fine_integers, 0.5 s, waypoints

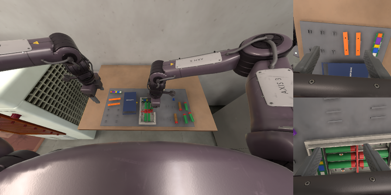R 421 -49 62, 0 0 -100, -100 1 0, 76. L 433 270 159, 0 0 -100, 100 -2 0, 80. Base. Head 0 58. Camera 125 3 626, 53 0 -85, 0 -100 0
42071,-4881,6153,22075,-22316,64,7580,43298,27018,15867,22404,22006,-76,8012,0,0,0,-12,10121

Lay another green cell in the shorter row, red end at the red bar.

35170,-22614,6145,22443,-21999,3,7580,43284,26899,15839,22409,22014,-59,8012,-4,8,0,-9,10121
